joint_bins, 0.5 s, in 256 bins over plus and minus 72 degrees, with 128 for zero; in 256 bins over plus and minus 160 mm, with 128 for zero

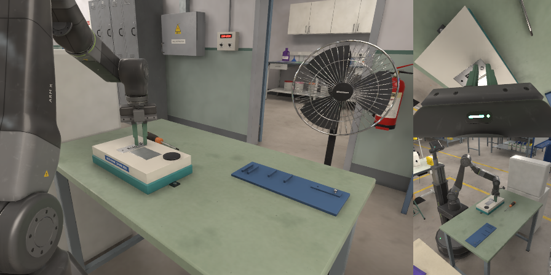R joints -39 30 85 0 65 160, 473 249 73, -1 -1 -100, 85 -52 0, 16. Torso joints 319. Base. Camera 20 -451 371, 70 63 -33, 67 -74 1

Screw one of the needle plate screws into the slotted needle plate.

128 128 128 128 127 122 34 128 128 128 128
